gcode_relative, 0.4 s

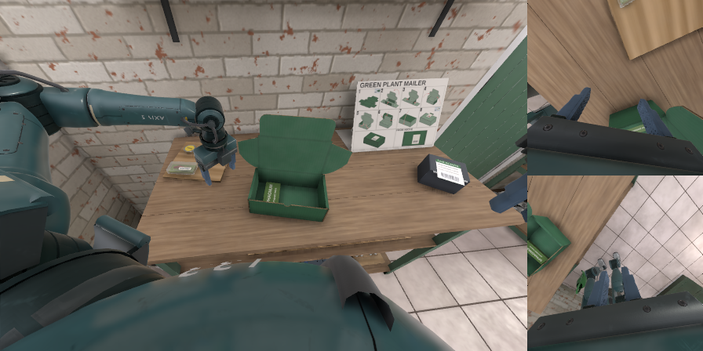R 358 -241 328, 0 0 -100, -17 -99 0, 24. L 411 307 130, 4 9 -100, 94 -35 0, 84. Base. Head 23 47. Camera 103 31 533, 63 26 -73, 38 -92 0

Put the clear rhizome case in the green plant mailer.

T1 G91 G1 X0.0 Y0.0 Z0.0 A0.0 B0.0 C0.0 S24.2
T2 G91 G1 X33.1 Y108.0 Z-4.3 A4.1 B-1.5 C21.8 S83.7
